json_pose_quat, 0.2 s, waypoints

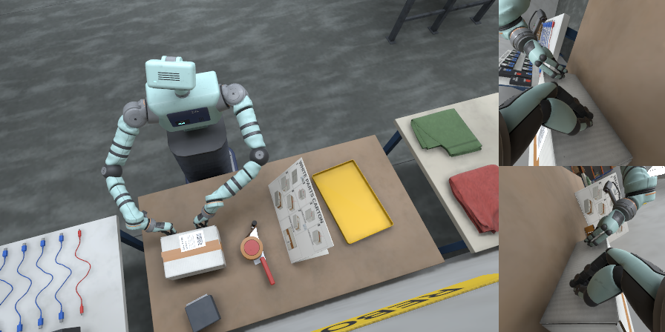R 563 -200 64, 36 15 -92, 6 98 18, 0, tips 9 34 100, 19 36 103, 3 42 105. L 562 -44 64, 37 7 -93, -5 100 5, 0, tips 11 -33 104, 18 -40 105, 4 -40 105. Base. Camera 952 133 1480, -43 7 -90, 21 98 -2
{"right": {"position": [0.563, -0.200, 0.064], "rotation": [0.178, 0.045, 0.979, 0.085], "gripper": 0.000, "thumb": [0.009, 0.034, 0.100], "index": [0.019, 0.036, 0.103], "middle": [0.003, 0.042, 0.105]}, "left": {"position": [0.562, -0.044, 0.064], "rotation": [0.187, -0.020, 0.982, 0.030], "gripper": 0.000, "thumb": [0.011, -0.033, 0.104], "index": [0.018, -0.040, 0.105], "middle": [0.004, -0.040, 0.105]}, "base": [0.000, 0.000, 0.000]}

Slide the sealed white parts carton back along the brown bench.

{"right": {"position": [0.580, -0.200, 0.064], "rotation": [0.184, 0.057, 0.978, 0.080], "thumb": [0.010, 0.030, 0.102], "index": [0.021, 0.041, 0.105], "middle": [0.003, 0.043, 0.106]}, "left": {"position": [0.582, -0.044, 0.065], "rotation": [0.190, -0.019, 0.981, 0.030], "thumb": [0.012, -0.037, 0.103]}}
